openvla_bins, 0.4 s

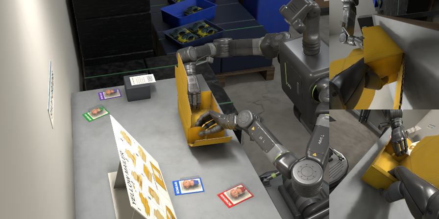R 137 -23 1848, 5 84 55, 14 53 -83, 12, tips 16 37 122, 21 63 124, 4 64 124, -13 66 121, -27 65 109. L 144 92 1651, -82 52 24, 13 58 -81, 0, tips 16 -43 123, 21 -55 125, 4 -55 125, -13 -55 122, -27 -53 109. Base. Camera 1085, -5 -81 -58

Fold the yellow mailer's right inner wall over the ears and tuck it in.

128 127 129 93 132 125 0 128 131 126 128 125 127 128 125 127 128 126 127 128 127 128 128 128 128 128 128 128 0 128 128 128 128 128 128 128 128 128 128 128 128 128 128 128 128 128 128
